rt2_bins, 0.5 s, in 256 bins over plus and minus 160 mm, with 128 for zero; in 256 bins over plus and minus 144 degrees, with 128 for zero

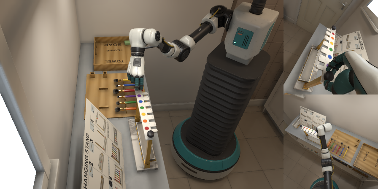R 662 -259 268, -1 3 -100, 83 56 1, 20, tips 15 29 124, 24 65 126, 5 64 125, -10 43 56, -22 42 51. Base. Camera 1378 243 1016, -61 -41 -68, -60 80 6

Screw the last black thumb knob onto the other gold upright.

0 128 128 122 128 128 128 240 128 128 128 128 128 128 128 128 128 128 128 128 128 128 128 128 128 128
